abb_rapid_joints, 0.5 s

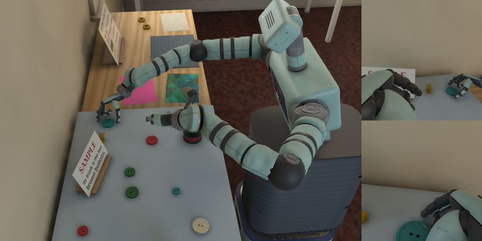R joints 96 35 -73 46 100 -33 61, 801 -52 16, 11 69 -72, 99 -16 0, 44, tips 13 1 105, 13 78 105, 5 37 63. L joints 106 87 -76 116 94 -40 99, 593 141 182, 8 -74 -67, -99 -11 0, 47, tips 13 2 105, 12 -80 105, 5 -36 62. Torso joints 117. Base. Camera 579 1052 994, -4 -74 -67, -100 7 -1
T_ROB_R: MoveAbsJ [95.7,35.3,-72.9,46.2,100.0,-33.3,61.2], vmax, fine, tool0;
T_ROB_R: g_MoveTo 43.7;
T_ROB_R: Set_thumb [13.0,0.9,104.6];
T_ROB_R: Set_index [12.9,77.9,105.0];
T_ROB_R: Set_middle [5.1,36.5,62.7];
T_ROB_L: MoveAbsJ [106.4,86.5,-75.8,115.6,93.5,-40.1,98.8], vmax, fine, tool0;
T_ROB_L: g_MoveTo 47.4;
T_ROB_L: Set_thumb [13.0,1.8,104.6];
T_ROB_L: Set_index [12.4,-80.1,105.4];
T_ROB_L: Set_middle [5.3,-36.4,61.9];
Set_torso [117.3];
Set_base [0.0,0.0,0.0];

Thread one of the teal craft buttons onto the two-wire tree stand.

T_ROB_R: MoveAbsJ [95.3,34.5,-72.7,45.1,100.0,-33.0,60.4], vmax, fine, tool0;
T_ROB_R: g_MoveTo 36.9;
T_ROB_R: Set_thumb [13.0,6.9,104.6];
T_ROB_R: Set_index [12.9,69.9,105.0];
T_ROB_R: Set_middle [5.9,36.5,62.3];
T_ROB_L: g_MoveTo 47.5;
T_ROB_L: Set_thumb [13.0,1.4,104.6];
T_ROB_L: Set_index [12.4,-80.0,105.4];
T_ROB_L: Set_middle [5.4,-36.4,62.0];
Set_base [0.0,-0.1,0.0];
